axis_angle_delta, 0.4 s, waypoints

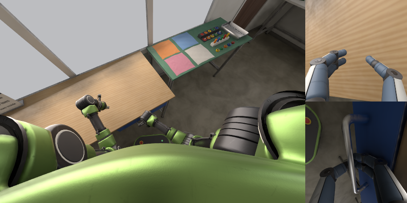R 339 45 709, 46 22 -86, 77 38 51, 0, tips 0 -6 140, 12 0 142, -12 0 141. L 413 391 892, 23 41 -88, 4 -91 -42, 46, tips 0 32 145, 12 -31 147, -12 -32 146. Base. Head -5 66. Camera 89 -5 1663, 41 -4 -91, -9 -100 0

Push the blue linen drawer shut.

right position: -0.1 0.0 -0.1; rotation: -0.17 0.99 -0.01 0.1; thumb: 0.0 1.8 -0.8; index: 0.0 -0.8 -0.3; middle: 0.0 -0.8 -0.3
left position: 0.1 0.0 -0.1; gripper: 4.6; index: 0.0 0.0 0.0; middle: 0.0 -0.1 0.0
base: 0.0 0.0 0.0
head: 0.1 0.0
